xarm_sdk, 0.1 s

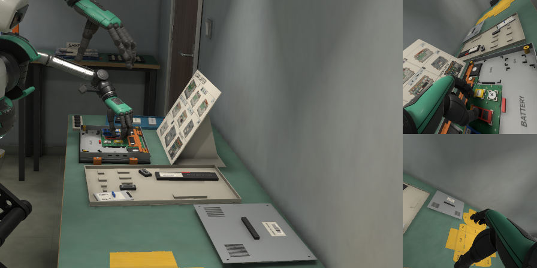R 439 -195 443, 0 0 -100, 100 0 0, 96, tips 15 -12 123, 21 106 124, 4 106 125, -13 107 122, -28 104 102. L 335 543 50, 11 -7 -99, -81 57 -13, 31, tips 17 -24 124, 24 -70 125, 6 -70 125, -10 -40 67, -21 -39 60. Base. Camera 730 -1481 658, -5 96 -27, 99 7 8
right.set_servo_cartesian([438.8, -195.5, 443.1, -179.9, 0.1, 90.0])
right.set_gripper_position(850)
right.move_thumb(15.0, -12.0, 123.1)
right.move_index(21.1, 105.6, 124.2)
right.move_middle(3.9, 106.3, 125.3)
right.move_ring(-12.5, 106.7, 121.6)
right.move_little(-28.1, 104.4, 102.2)
left.set_servo_cartesian([335.5, 542.7, 49.7, -172.5, 0.5, -124.8])
left.set_gripper_position(278)
left.move_thumb(17.4, -23.9, 124.3)
left.move_index(23.6, -70.2, 125.5)
left.move_middle(6.4, -70.3, 125.4)
left.move_ring(-9.5, -39.9, 66.5)
left.move_little(-21.3, -38.9, 60.0)
base.move(0.0, 0.0, 0.0)

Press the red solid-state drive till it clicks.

right.set_servo_cartesian([437.7, -195.6, 443.8, -180.0, 0.1, 90.0])
left.set_servo_cartesian([334.6, 542.3, 46.1, -171.8, 0.6, -124.9])
left.set_gripper_position(316)
left.move_thumb(15.7, -20.3, 125.1)
left.move_index(23.6, -69.9, 125.5)
left.move_middle(6.3, -70.0, 125.4)
left.move_ring(-9.6, -40.0, 66.6)
left.move_little(-21.2, -39.3, 59.8)
